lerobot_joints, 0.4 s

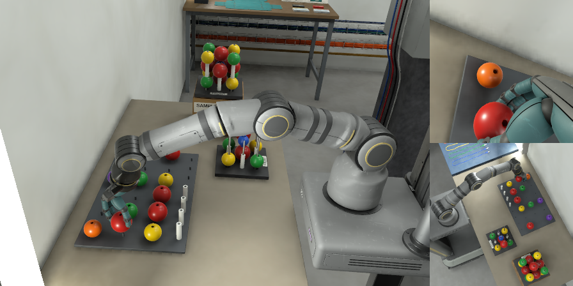R joints -14 64 -4 49 -12 55 52, 641 97 61, -25 17 -95, 79 -54 -31, 45, tips 13 10 105, 18 67 106, 3 68 106. Torso joints 572. Base. Camera 396 811 747, 3 -85 -53, -100 -6 4
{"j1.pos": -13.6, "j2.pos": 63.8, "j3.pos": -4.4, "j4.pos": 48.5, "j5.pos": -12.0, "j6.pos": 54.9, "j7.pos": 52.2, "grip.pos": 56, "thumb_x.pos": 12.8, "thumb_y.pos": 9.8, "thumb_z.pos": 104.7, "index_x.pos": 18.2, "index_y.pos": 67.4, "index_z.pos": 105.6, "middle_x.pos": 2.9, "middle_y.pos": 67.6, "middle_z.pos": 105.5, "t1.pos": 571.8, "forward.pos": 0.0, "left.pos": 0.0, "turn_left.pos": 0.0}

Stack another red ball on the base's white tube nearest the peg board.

{"j1.pos": -11.0, "j2.pos": 48.8, "j3.pos": -4.5, "j4.pos": 61.8, "j5.pos": -11.5, "j6.pos": 55.7, "j7.pos": 48.1, "grip.pos": 38, "thumb_x.pos": 13.8, "thumb_y.pos": 25.8, "thumb_z.pos": 102.8, "index_x.pos": 17.6, "index_y.pos": 56.1, "index_z.pos": 104.3, "middle_x.pos": 3.2, "middle_y.pos": 61.3, "middle_z.pos": 104.4, "t1.pos": 571.8, "forward.pos": 0.0, "left.pos": 0.1, "turn_left.pos": 0.0}
